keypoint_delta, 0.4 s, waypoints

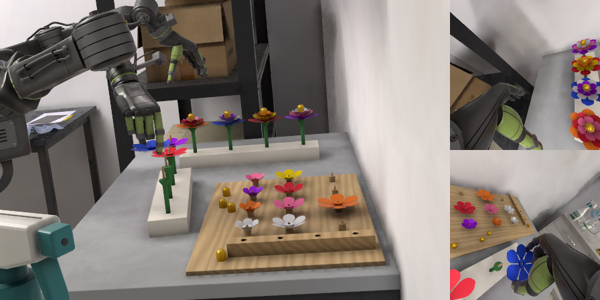R -190 316 1387, 0 100 0, 52 0 -85, 43, tips 16 7 124, 15 87 125, 7 43 71, -10 40 63, -22 40 57. L -133 247 1928, 0 100 0, -80 0 -60, 96, tips 15 12 123, 21 -106 124, 4 -106 125, -13 -107 122, -28 -104 102. Base. Camera 482, -2 24 97, 100 10 0

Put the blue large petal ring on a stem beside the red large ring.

R522513531509500486494499512t500503500i500497500m500500501r500500501l500500500 L500500500
